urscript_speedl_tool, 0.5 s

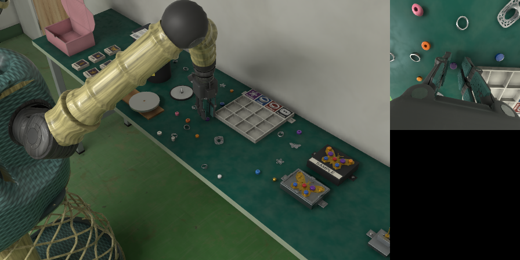R -7 1088 1326, 0 100 -2, 89 1 45, 26. Camera 1923, -3 66 75, 100 5 0

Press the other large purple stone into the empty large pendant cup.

speedl(in_tool([0.006, 0.000, 0.011, 0.00, 0.00, 0.00]), a=5)
rq_move(195)
